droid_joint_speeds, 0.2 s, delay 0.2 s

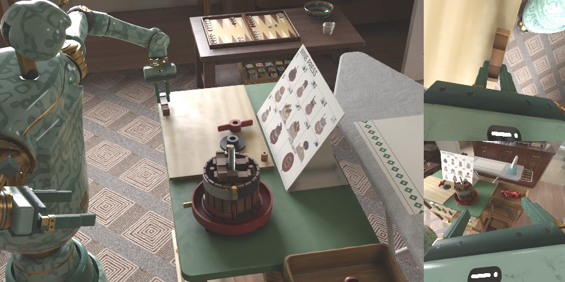R joints 8 56 78 136 -105 121 -53, 298 -378 451, 77 51 -38, 61 -75 26, 110. L joints 106 104 -126 78 -87 77 -130, 261 629 41, 10 -30 -95, -95 -30 0, 23. Torso joints 282. Base. Camera 636 -1128 1172, -9 80 -60, 100 10 -3

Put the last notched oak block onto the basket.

[0.01, 0.02, 0.00, 0.00, 0.01, 0.00, 0.02, 0.00, 0.10, 0.13, 0.22, 0.12, -0.31, 0.34, 0.01, 1.00, -0.005, 0.000, 0.000, 0.00]
